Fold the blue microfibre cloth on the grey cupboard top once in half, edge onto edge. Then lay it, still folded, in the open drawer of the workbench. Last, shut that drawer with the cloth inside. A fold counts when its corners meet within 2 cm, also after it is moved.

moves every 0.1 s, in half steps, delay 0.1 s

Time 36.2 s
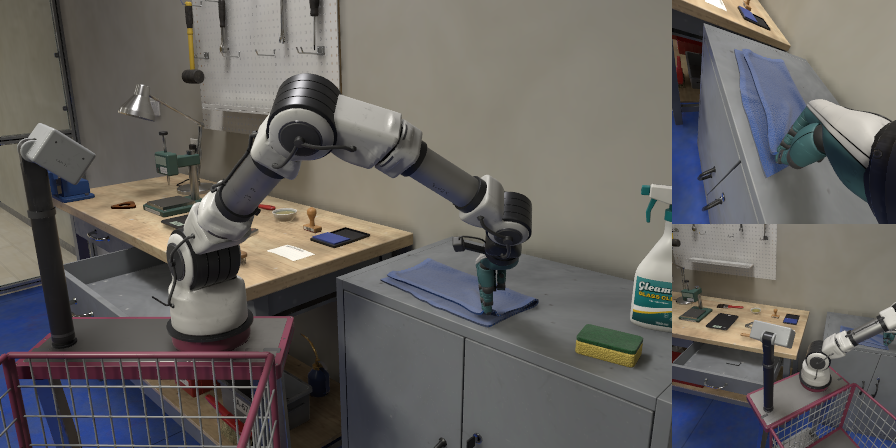C516 R568617515500600500512500599000t514539625i517552626m507545563r490543556e487519472

Rt502489499i499515500m500498508r500497507
Rt501482500i498520500m500500506r500499506
Rt501480500i498521499m500500506r500499506
R497494499t500489500i499510499m500500502
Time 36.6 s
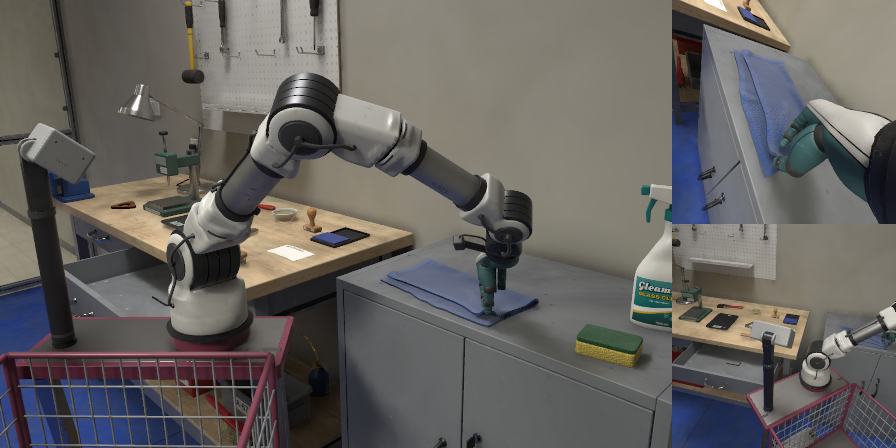C516 R569616515500600500512500599013t515527624i516568626m507544570r490541563e486519472

R497476499t500497500i500502500m500500502
R496456502500502500500m500500502r500500501
R489448523500512500500
R481454550500526500500e466456531
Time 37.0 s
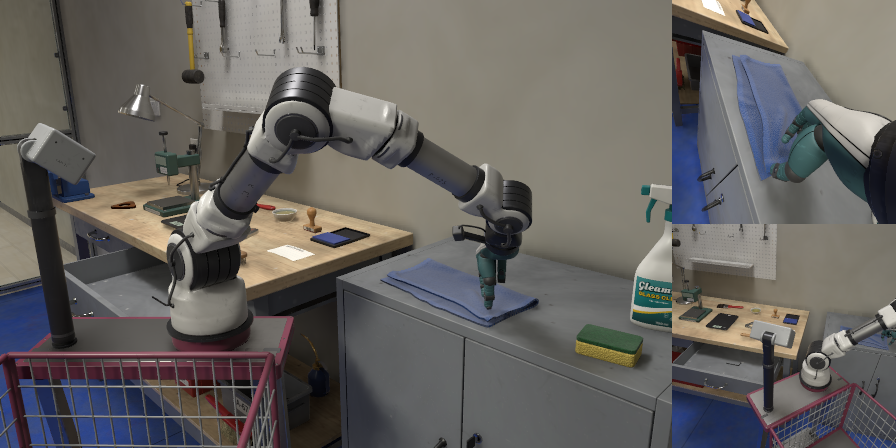C516 R568611515500600500513500599022t515521624i515573626m507544574r490540566e485517473

R469468581500540500500
R462480602502550499500
R454490613502554499500
R447494612502556504500
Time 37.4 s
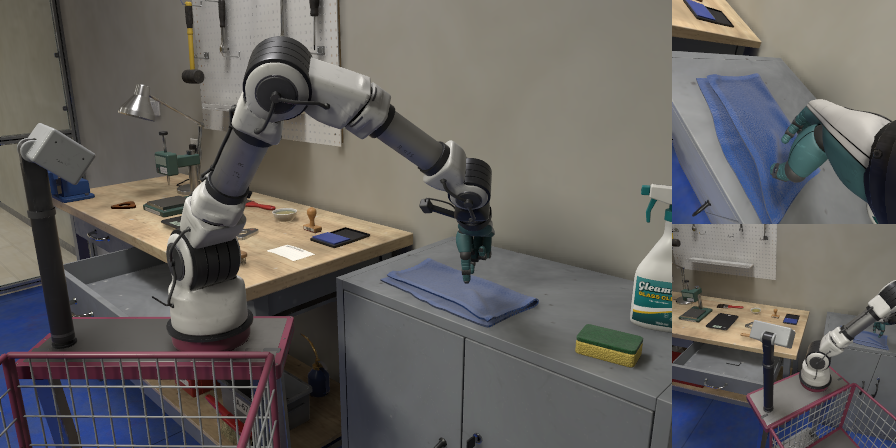C516 R563605531500600500538500592022t515521624i515573626m507543574r490540566e476505484

R441498604505556509500
R437502597509556513500
R436504586512552514500
R439506578509548513500
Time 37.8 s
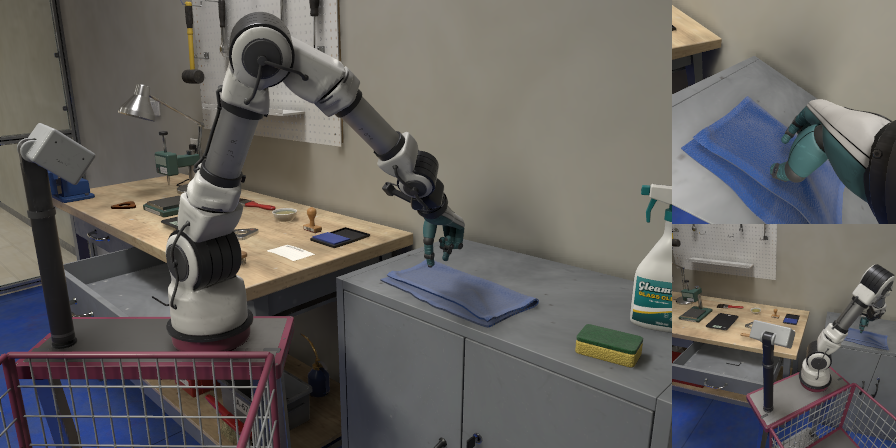C516 R550606556493600505575502566022t515521624i515573626m507543574r490540566e468494503

R449504564508538512500
R465502545506528508500
R480500522
R492496506501504502500
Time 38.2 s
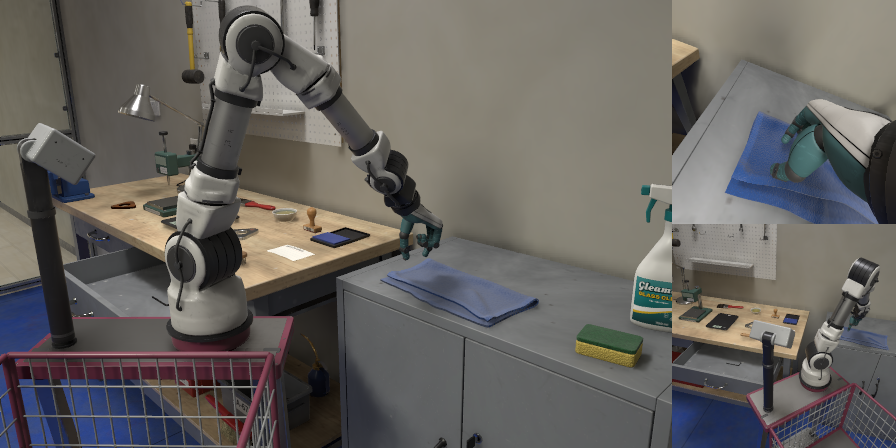C516 R541607569488598513589505544022t515521624i515573626m507543574r490540566e462489516

R496496497
hold
R495500498
R486508503502506499500
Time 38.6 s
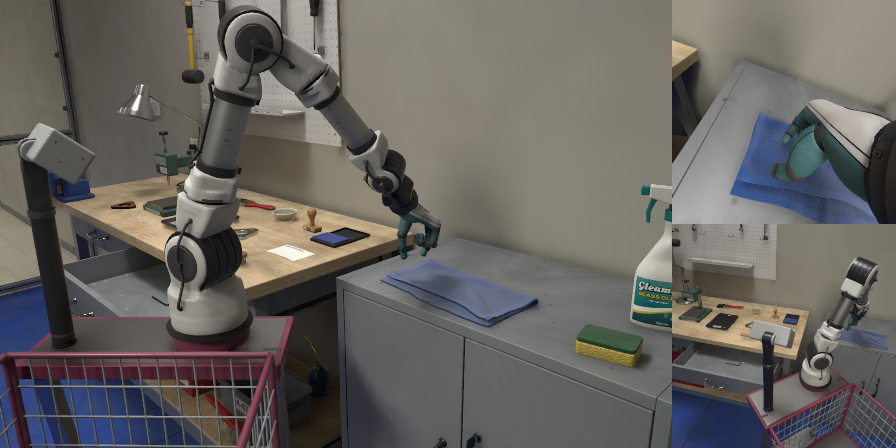C516 R540607570488598513590505544022t515521624i515573626m507543574r490540566e461489517

R472518507504512500500
R459528512507516501500
R453534513507518501500
R460532509506516499500
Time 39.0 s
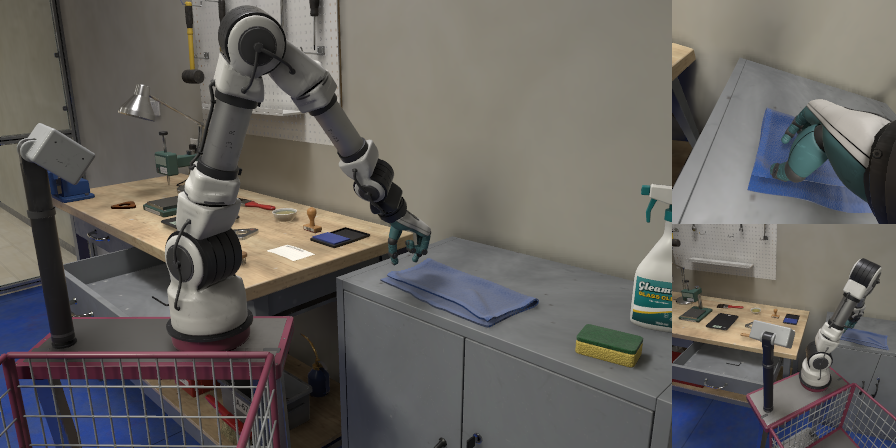C516 R534612572489598518593504536022t515521624i515573626m507543574r490540566e462490514

R475526504504510500500
R487526502
R494524501
R497514499
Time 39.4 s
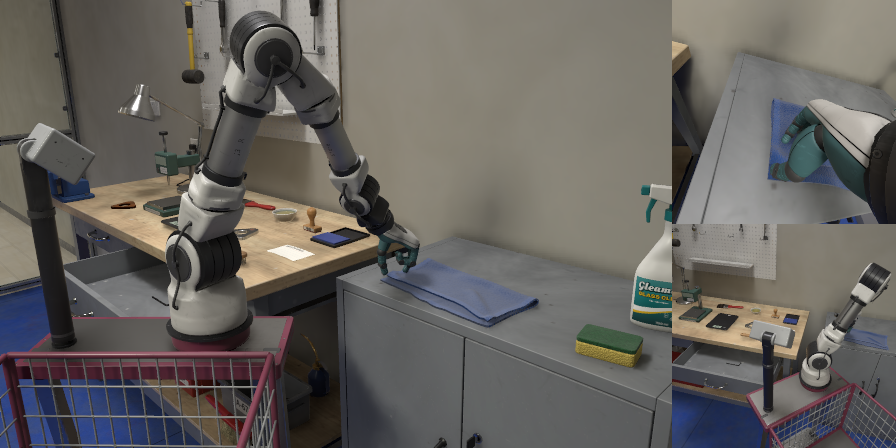C516 R530619574490597521595504530022t515521624i515573626m507543574r490540566e469493507

hold
hold
Ri499500500
Rt500505500i500495500
Ri500495500
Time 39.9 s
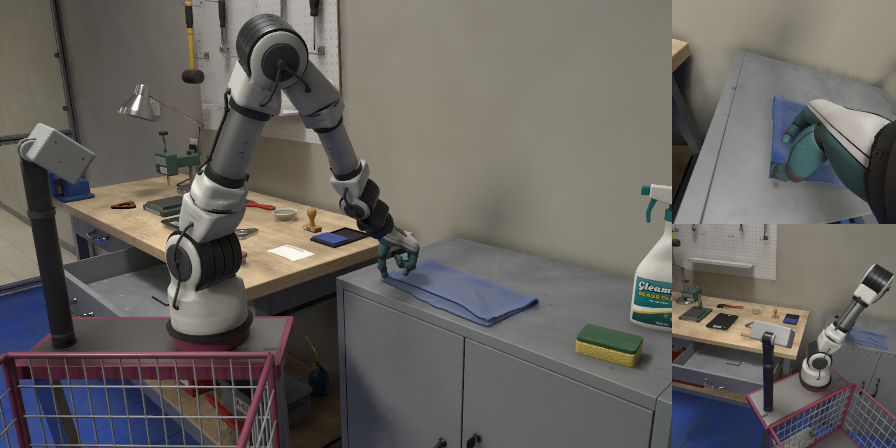C516 R530620574490597521595503530022t515521624i515573626m507543574r490540566e472495505

R498500496t500505500i500494500
R498502496t500504500i500494500
Rt500504500i500494500
Rt500504500i500494500
